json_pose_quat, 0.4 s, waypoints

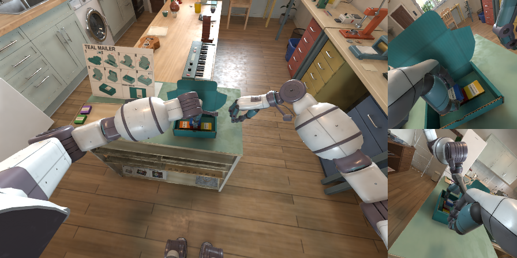R 622 -124 929, 3 26 -97, 11 96 26, 0, tips 21 50 153, 30 65 155, 6 63 154. L 637 70 874, 0 1 -100, -100 -7 0, 41, tips 21 -27 153, 30 -88 154, 5 -88 154. Base. Head 8 55. Camera 140 9 1504, 57 8 -82, 14 -99 0
{"right": {"position": [0.622, -0.124, 0.929], "rotation": [0.006, 0.055, 0.990, 0.131], "gripper": 0.000, "thumb": [0.021, 0.050, 0.153], "index": [0.030, 0.065, 0.155], "middle": [0.006, 0.063, 0.154]}, "left": {"position": [0.637, 0.070, 0.874], "rotation": [0.003, -0.731, 0.683, 0.005], "gripper": 0.041, "thumb": [0.021, -0.027, 0.153], "index": [0.030, -0.088, 0.154], "middle": [0.005, -0.088, 0.154]}, "base": [0.000, 0.000, 0.000], "head": [0.141, 0.961]}

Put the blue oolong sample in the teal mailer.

{"right": {"position": [0.622, -0.123, 0.930], "thumb": [0.022, 0.052, 0.153], "index": [0.029, 0.062, 0.154]}, "left": {"position": [0.638, 0.071, 0.845], "rotation": [0.000, -0.731, 0.682, -0.001], "gripper": 0.026, "thumb": [0.023, -0.040, 0.151], "index": [0.030, -0.080, 0.152], "middle": [0.005, -0.085, 0.153]}, "head": [0.140, 0.959]}
